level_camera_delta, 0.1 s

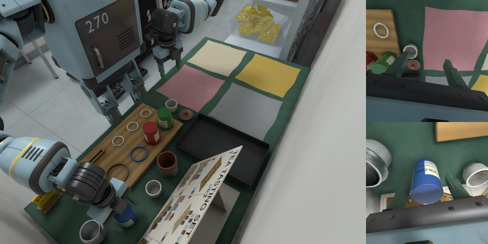R -202 679 184, 24 97 -11, 45 -1 89, 75. L -75 565 721, 1 100 0, 73 -1 68, 75. Base. Camera 729, -3 78 62, 100 4 0

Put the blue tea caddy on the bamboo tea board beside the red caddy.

R501507500500500500500 L500500500 B500500500
